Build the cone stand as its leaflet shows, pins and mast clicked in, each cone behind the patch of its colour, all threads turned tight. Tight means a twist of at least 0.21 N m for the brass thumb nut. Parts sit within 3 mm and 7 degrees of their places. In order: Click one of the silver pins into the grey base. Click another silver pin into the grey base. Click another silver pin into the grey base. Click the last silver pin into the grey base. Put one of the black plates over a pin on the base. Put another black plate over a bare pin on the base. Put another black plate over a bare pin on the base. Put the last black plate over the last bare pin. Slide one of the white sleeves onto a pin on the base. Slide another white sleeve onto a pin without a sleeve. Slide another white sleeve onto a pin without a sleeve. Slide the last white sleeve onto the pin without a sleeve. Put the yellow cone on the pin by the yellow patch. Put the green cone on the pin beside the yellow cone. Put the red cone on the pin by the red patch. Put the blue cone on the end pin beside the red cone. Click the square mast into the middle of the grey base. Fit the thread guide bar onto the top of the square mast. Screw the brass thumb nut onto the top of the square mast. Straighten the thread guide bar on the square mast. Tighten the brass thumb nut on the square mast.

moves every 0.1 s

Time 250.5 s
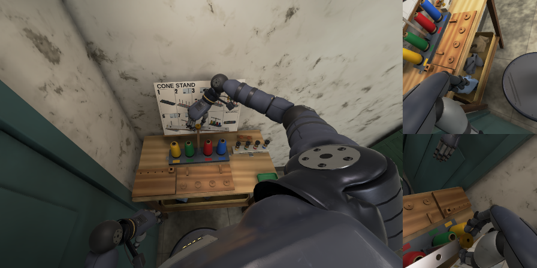C551 R492637373494599508417500445031t513524624i524569625m506570625r490540566l479539560e573587335 L446670267486596476442472423096t515512623i521394624m504394625r487393622l472396602e440630185 E467552

hold
Rt502500500
Rt501501500i500501500
R499500500t501505500i500497500m500496500
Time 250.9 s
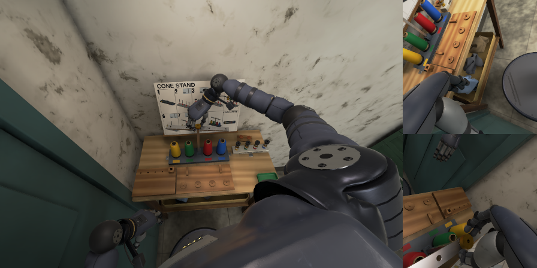C551 R492636373494599509417500445031t514524624i524570625m506570625r490540566l479539560e573587336 L446670268486596476442472423096t515512623i521394624m504394625r487393622l472396602e439630186 E467552

R499499499500502500500
R500498498500503500500t501505500i500497500m500496500
R500499498500504501500t500499500i500497501m500496501
R500499499500504501500i500497501m500496501
